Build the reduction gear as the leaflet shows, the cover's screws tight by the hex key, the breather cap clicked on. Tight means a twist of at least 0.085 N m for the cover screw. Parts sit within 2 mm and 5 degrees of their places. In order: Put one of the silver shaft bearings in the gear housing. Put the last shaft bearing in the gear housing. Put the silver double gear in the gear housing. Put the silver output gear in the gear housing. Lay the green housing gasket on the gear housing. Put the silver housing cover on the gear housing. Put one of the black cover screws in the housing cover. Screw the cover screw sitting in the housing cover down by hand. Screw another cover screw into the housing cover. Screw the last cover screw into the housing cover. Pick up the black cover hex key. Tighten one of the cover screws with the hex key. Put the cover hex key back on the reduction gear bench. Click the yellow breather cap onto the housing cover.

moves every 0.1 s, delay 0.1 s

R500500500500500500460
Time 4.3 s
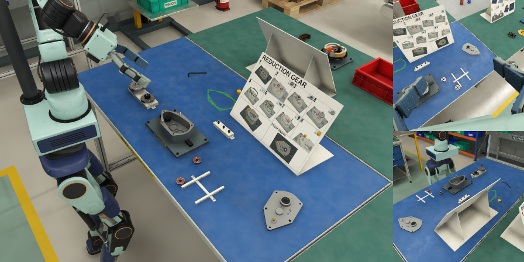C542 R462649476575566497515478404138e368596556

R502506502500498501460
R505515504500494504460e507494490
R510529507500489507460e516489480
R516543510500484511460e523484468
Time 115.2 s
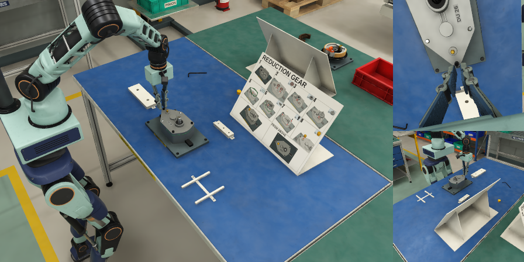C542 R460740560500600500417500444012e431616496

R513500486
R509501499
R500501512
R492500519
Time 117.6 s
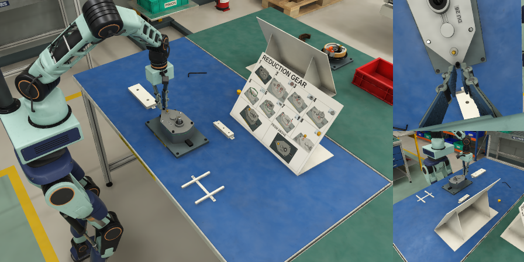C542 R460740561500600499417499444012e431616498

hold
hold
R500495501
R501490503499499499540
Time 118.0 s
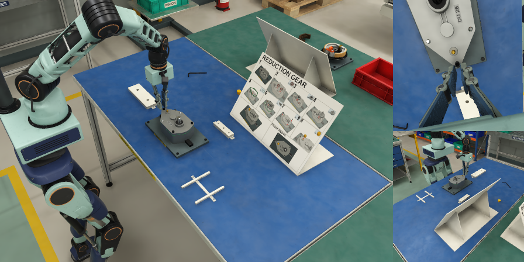C542 R460740561500600500417500444012e431615498

R504487512496496497540e500497511
R507487525494492495540
R512493541490487491540
R516499553487483488540
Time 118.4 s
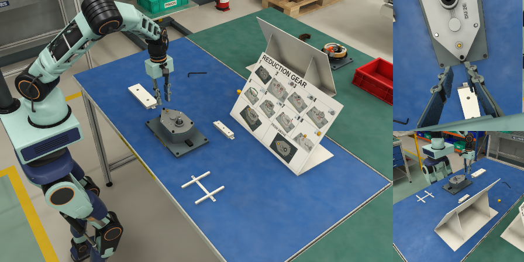C542 R463735568506600493422500437041e432615509

R518504560486481485528
R519506562487480483500e503524572
R519507562488480482500e497527569
R519509561490480481500e491528564
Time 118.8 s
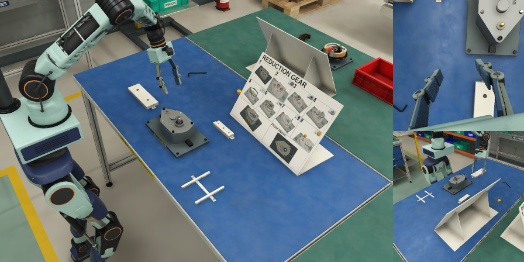C542 R470737594531593478443499418076e434626539

R519511563491479480500e487531561
R518513563493479479500e484533557
R518514563495479479500e482534552
R518515561496480479500e481536545
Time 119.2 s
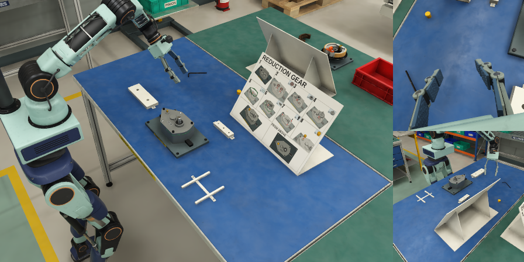C542 R479742621562576480470499405076e428640564

R517515558498481480500
R515516554499482481500
R512512541500485485500
R508508527500490490500
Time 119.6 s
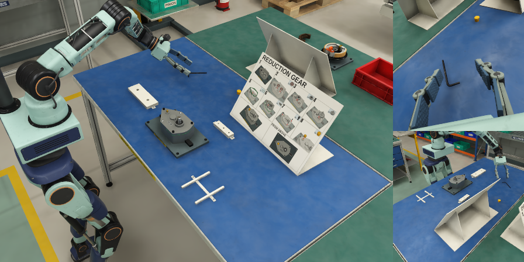C542 R486749646584554498498499400076e420656579

R504504513501495495500
hold
R501500500
R501500499500499500500
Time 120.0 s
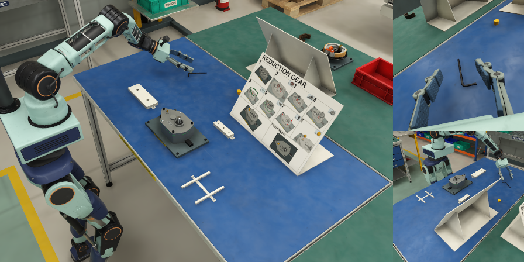C542 R487750650587550502502500400076e419658581

hold
R500500500
R500500500500500500460
R500503501500500500460
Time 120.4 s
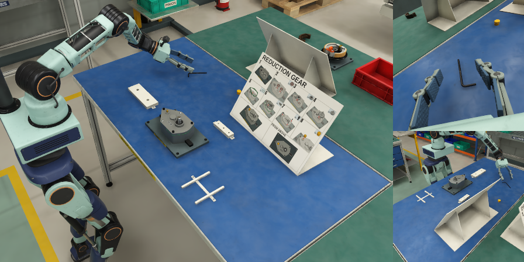C542 R487750649587550502503500400076e419658581

R500507501500501500460
R500512501500501501460
R499516501500501501460
R499516501500501500472e499515503
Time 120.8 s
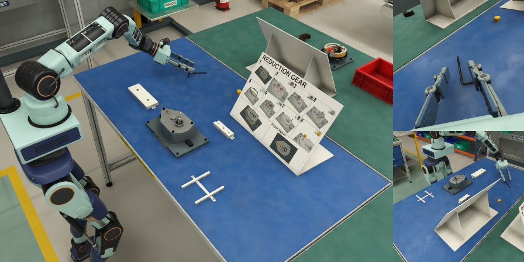C542 R487754650586551501501500400030e418662582

R499514501e501515502
R500508501
R501504500
hold
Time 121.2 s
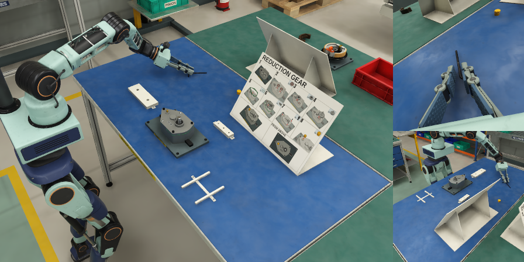C542 R487758650587550500501500400016e418667583

hold
R500502500500500500484
hold
hold
hold
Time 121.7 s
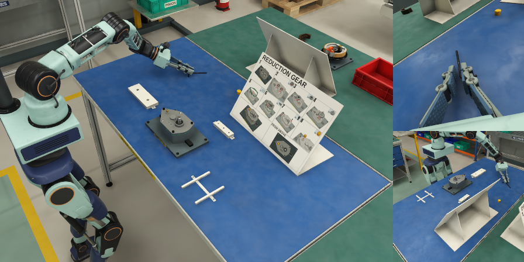C542 R487758650587550501501500400005e418667583

hold
hold
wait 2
R501498499
R501494498500501501500
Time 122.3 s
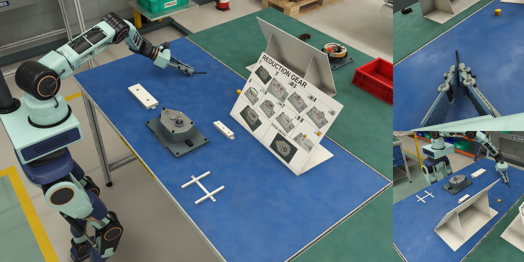C542 R487758650587550501501500400005e418667583

R500486494500503502500
R499480487500506505500
R500477474501512509500
R500477464502518513500
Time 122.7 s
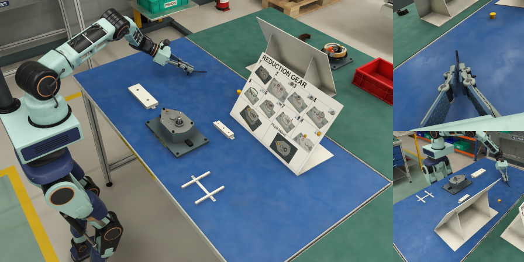C542 R487752646584555495494500400005e421658579

R500478457503522516500
R499480454504524517500e521479472
R499480452505524517500
R499481452507524517500
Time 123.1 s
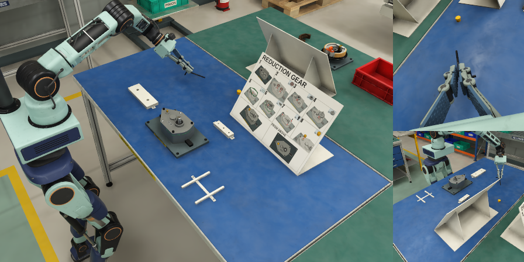C542 R486742625561575474459501409005e429647567

R499481453508524516500
R499481454509524515500
R499482454511524514500e518479453
R499481453512524513500e517480447
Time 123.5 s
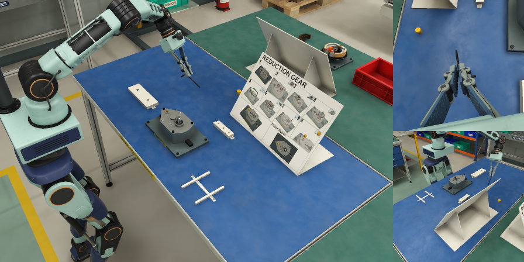C542 R486734607536588469433501426005e437636548

R499482453513523512500
R499483454514524511500
R499483454515524510500
R499484454515524508500
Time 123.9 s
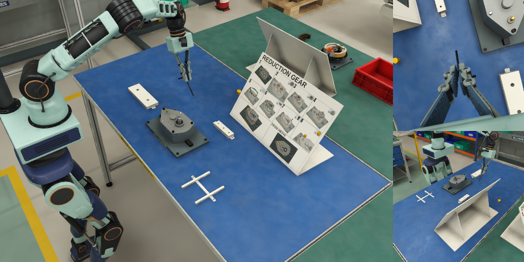C542 R485727587512598481411502454005e440627523

R499485454516524507500
R500485454517524506500e486483434
R500487454518523504500e480484434
R500489455518523502500e473485438
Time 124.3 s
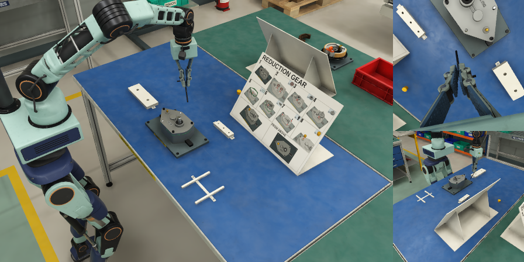C542 R485720567500600504401501488005e433618495

R500490456517523500500e468486442
R500492456517523499500
R501495455517523498500
R501499456516522496500
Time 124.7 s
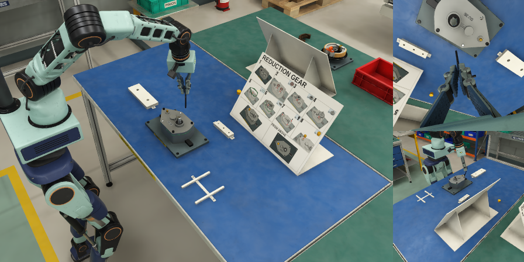C542 R485716548508595529403501523005e417612472

R501504462513519496500
R500508472510515497500
R501510483506509498500
R500509491503504499500
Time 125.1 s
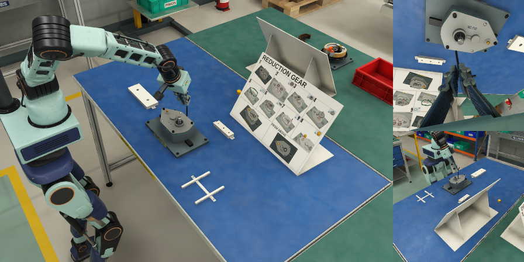C542 R485718533523588542412500548005e406613460

R500505497
hold
hold
R504502500
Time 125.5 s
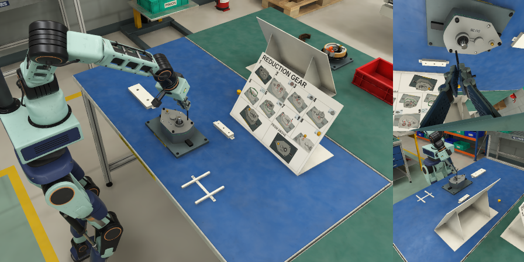C542 R485720532524587543413500549005e406614459

R508503499500500499500
R509504498
R508503498
R505502499500500499500
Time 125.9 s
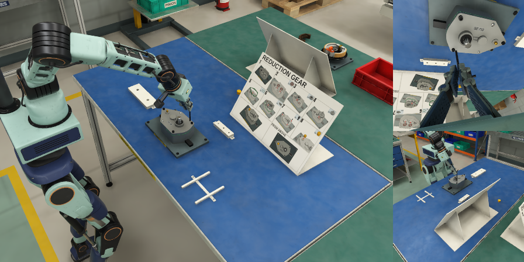C542 R488721531525587543413500549005e408616459

hold
hold
hold
hold
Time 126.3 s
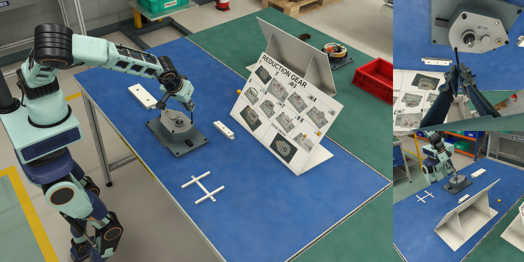C542 R489722531525586543413501549005e409616459

R500502499
R500503499
R500504500
R500504500
R500503500
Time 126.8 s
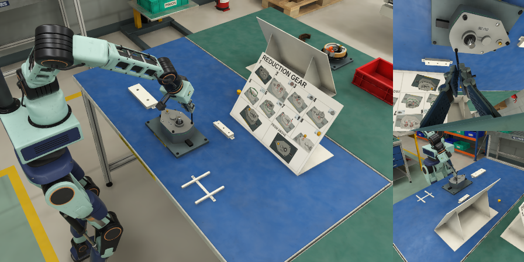C542 R489723531525586544413501549005e409616458

R500502500
hold
hold
R500501500499500501534
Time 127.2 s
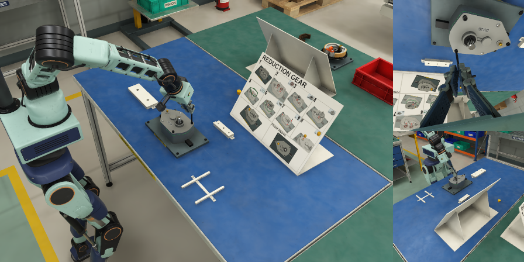C542 R489723531525586544413501549005e409616458

hold
R500501500500500500500
hold
hold
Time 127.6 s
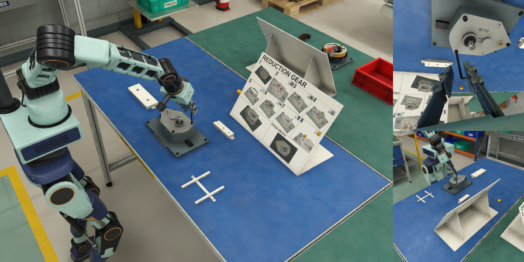C542 R489724531525587543413501549040e410616459

hold
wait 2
R499500499499498500500
R498500498498495500500
R499499498496489500500
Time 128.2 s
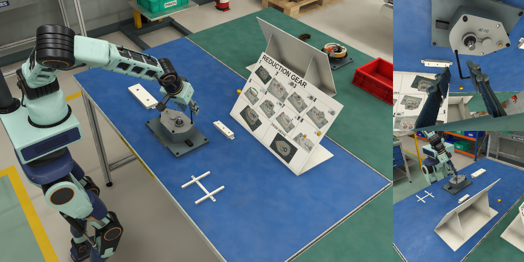C542 R489724531524587543412501547040e410617458

R500499499494483501500
R502499501492477502500
R503499503491473502500e525520504
R503500504490471501500
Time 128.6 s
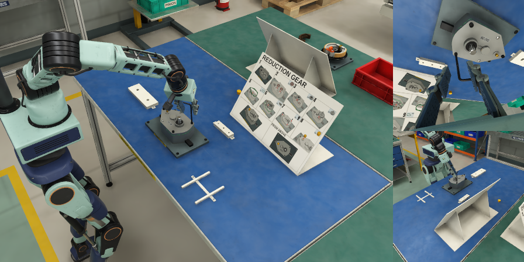C542 R489723530510591539402503520040e417623458

R503500504489471500500
R503499504489470499500
R503500504490471498500
R502500504490471497500
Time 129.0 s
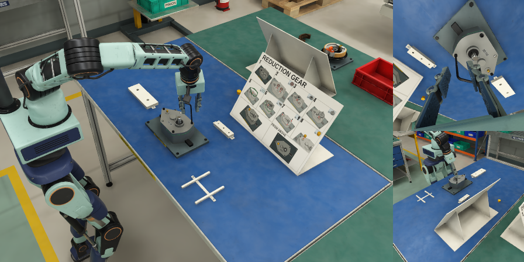C542 R490723532495597523405502469040e427628465

R501500504490471496500e514503517
R501500504490471495500e510502515
R501500504491471494500
R500500504493472494500
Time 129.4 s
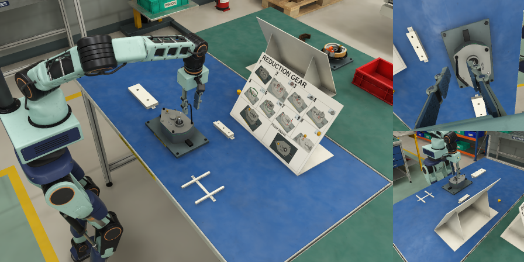C542 R491723534494599508424501435040e432628472

R500500503494475494500
R500500501495482495500
R500500501497488497500
R499500501499494499500
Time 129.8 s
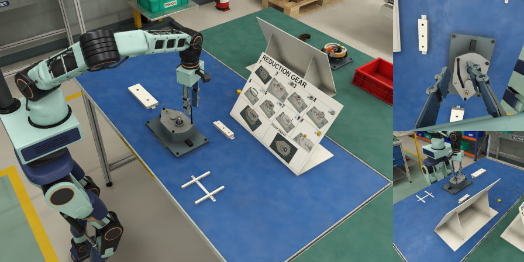C542 R491723535501600499449500414040e432627475

R500500501
hold
hold
R500500500500501499480
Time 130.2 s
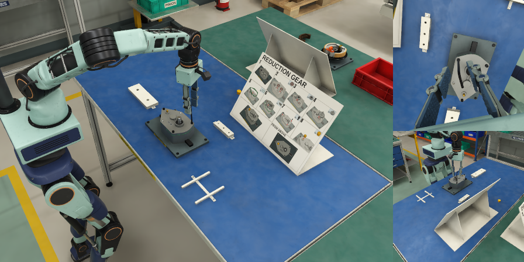C542 R491723535501600499452500412040e432626475

R499500499501503499460
hold
hold
hold
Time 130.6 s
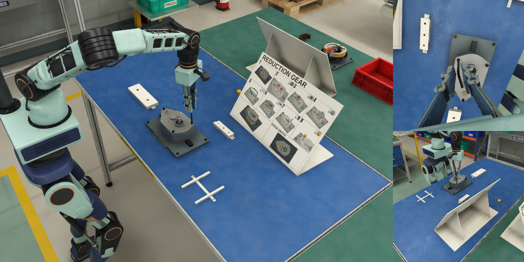C542 R491723535502600500450501413005e431626474

hold
hold
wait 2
R501500500
R501500500500500501500
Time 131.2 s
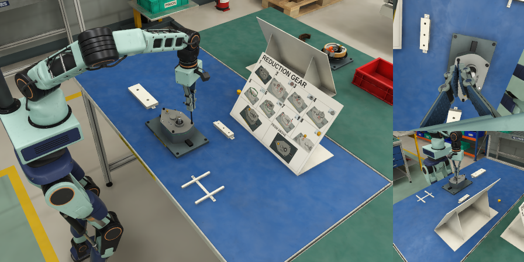C542 R491723535502600499450501413004e431626474

R502500500
R501500500501500501500
R501500500
hold
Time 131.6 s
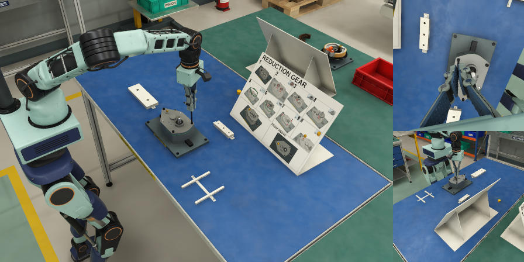C542 R491723535500600500450500413004e432627474

R500500500500500500500
hold
R500500500500503500500
R500500500500516500500e500498502
R500500500500530500500
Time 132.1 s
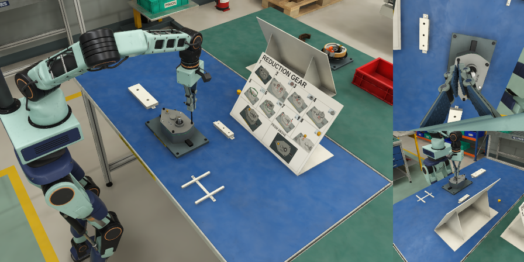C542 R491723535500600500442500419004e432627475

R500500500500537500500
R500500500500536500500
R500500500500490500500e501503497
hold
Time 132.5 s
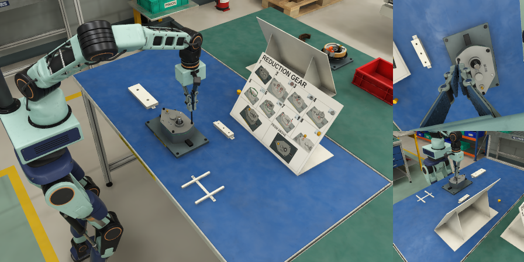C542 R491723535500600500422501438004e431624476

hold
hold
hold
R500500500500513500500
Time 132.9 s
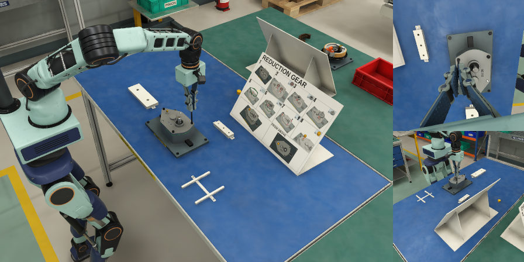C542 R491723535500600501425501434004e431625476

R500500500500523500500
R500500500500516500500
R500500500500506500500
hold
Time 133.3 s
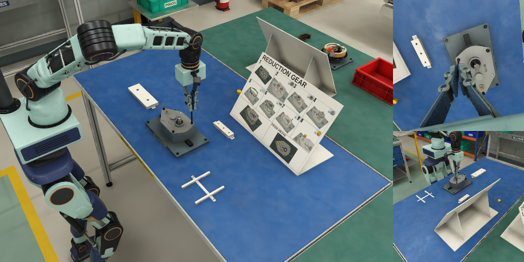C542 R491723535500600501414501449004e430623477

hold
R500500500500497500500
R500499500500493500500
R499495501499490500500
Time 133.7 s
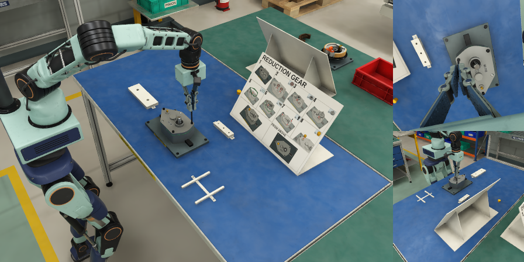C542 R491723535500600501417501444004e431623477

R496491503500490500500
R488486509500497500500e494493500
R479485516500506500500e491487505
R469488526499513500500e488480513
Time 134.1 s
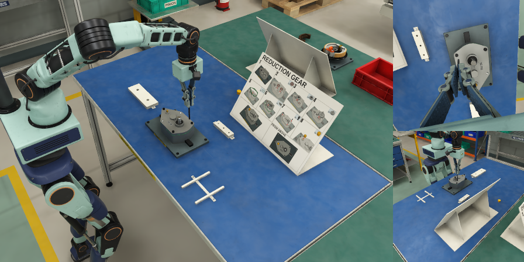C542 R484717540501600500417501444004e428620478

R461493533500519501500
R460501532500520501500
R464506528500519501500
R473507521500514501500
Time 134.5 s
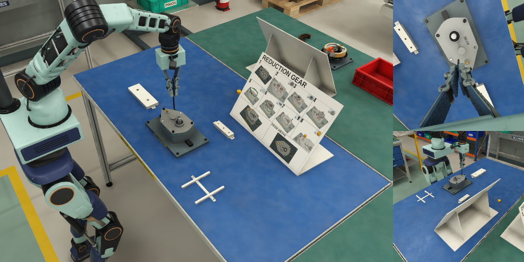C542 R470717552501600499405500467004e423611487

R483506514500509501500
R492504506
R498502501501501500500
R500500500
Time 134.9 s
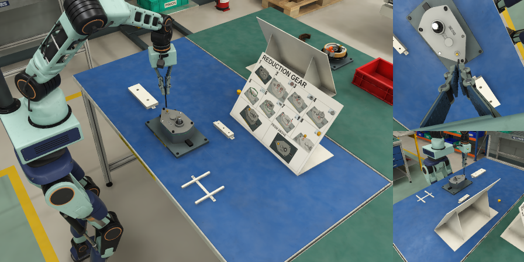C542 R465719556500600500403500476004e422609490

hold
hold
hold
R497502501
R494504503e502502499
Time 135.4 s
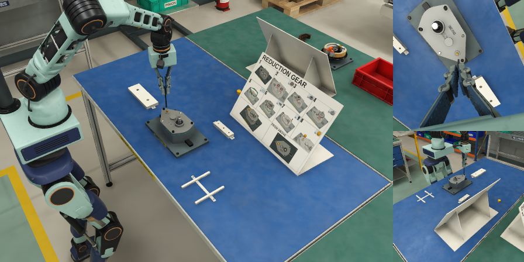C542 R464720556500600500403500475004e422609490

R493504504501499500500
R494504503
hold
R499501501
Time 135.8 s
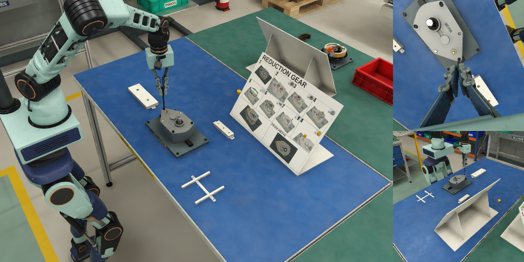C542 R462721558500600501403500475004e423609490

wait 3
R500501500
R499502500
R499504500
R500504500
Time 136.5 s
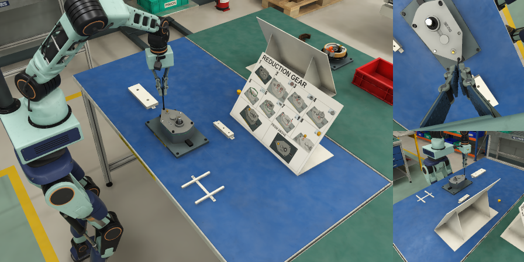C542 R462722558500600501403500475004e423610490

R500504500
R500503500
hold
hold
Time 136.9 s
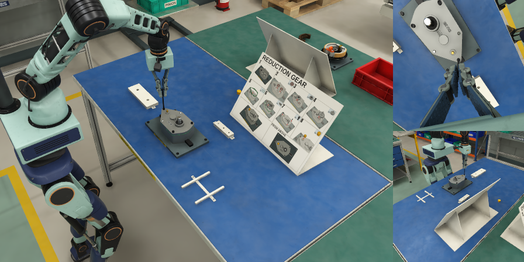C542 R462723558500600501403500475004e424610490

R500501500500516500500
R500501500500531500500
R500501500500536500500
R500501500500536500500e492491512
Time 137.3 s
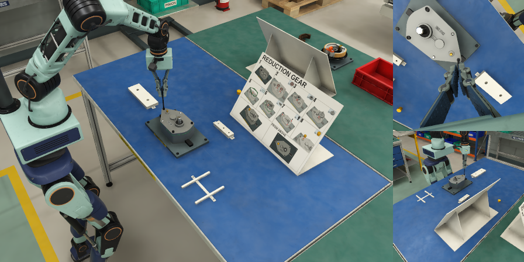C542 R462723558500600501401500510004e421607494

R500500500500497500500
hold
hold
hold
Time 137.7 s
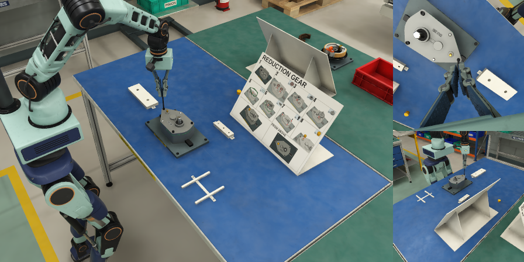C542 R462723558500600501400500507004e421607494

hold
R500500500500513500500
R500500500500523500500
R500500500500517500500
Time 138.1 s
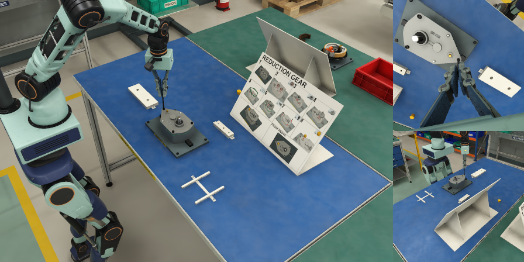C542 R462723558500600501403500524004e420605496

hold
hold
R500500500500498500500
R500499500500494500500
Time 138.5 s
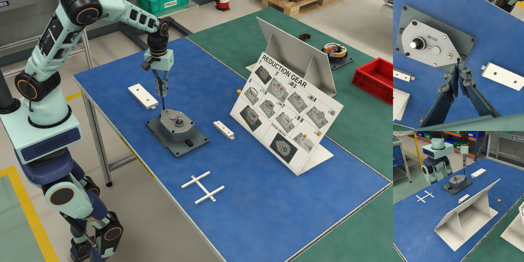C542 R462723558501600501404500528004e419605496

R499496499500490501500
R498492497500489501500
R492488489
R488485480499501500500
